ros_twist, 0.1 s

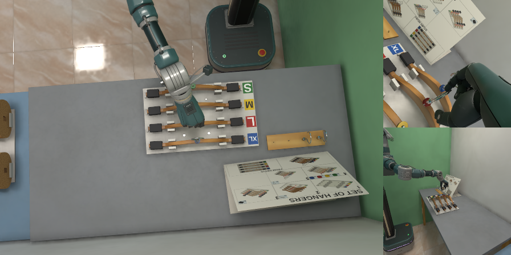R 593 -330 979, 0 0 -100, 93 37 0, 23, tips 15 20 124, 15 73 125, 6 43 74, -10 40 66, -21 39 59. Base. Camera 782 -353 2119, -13 1 -99, 9 100 -1

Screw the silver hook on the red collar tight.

twist: {linear: {x: 0.002, y: 0.009, z: 0.001}, angular: {x: 0.01, y: -0.01, z: 0.39}}
gripper: {position: 0.024}
thumb: {thumb_x: 0.000, thumb_y: 0.000, thumb_z: 0.000}
index: {index_x: 0.000, index_y: 0.000, index_z: 0.000}
middle: {middle_x: 0.000, middle_y: 0.000, middle_z: 0.000}
ring: {ring_x: 0.000, ring_y: 0.000, ring_z: 0.000}
little: {little_x: 0.000, little_y: 0.000, little_z: 0.000}
cmd_vel: {linear: {x: 0.000, y: 0.000}, angular: {z: 0.00}}
